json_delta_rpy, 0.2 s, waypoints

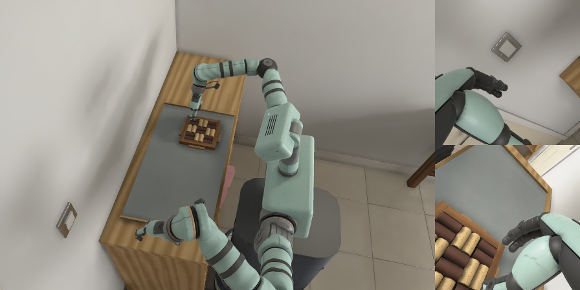R 458 -389 148, -1 -11 -99, 19 98 -11, 49, tips 12 9 104, 18 70 105, 3 70 105. L 404 353 455, 0 0 -100, -100 0 0, 81, tips 13 10 103, 18 -89 104, 3 -90 105. Base. Camera 242 696 1367, 6 -60 -80, -98 -18 7

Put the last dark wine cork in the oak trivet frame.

{"right": {"position": {"x": -5.6, "y": -22.8, "z": 26.4}, "rotation": {"roll": 4.5, "pitch": -0.7, "yaw": -6.0}, "grip": 0.61, "thumb": {"thumb_x": 0.1, "thumb_y": -0.2, "thumb_z": 0.0}, "index": {"index_x": 0.0, "index_y": -0.5, "index_z": 0.0}, "middle": {"middle_x": 0.0, "middle_y": 0.2, "middle_z": 0.0}}, "left": {"position": {"x": 0.1, "y": 0.0, "z": 0.0}}, "base": {"forward": 0.0, "left": 0.1, "turn_left": 0.0}}
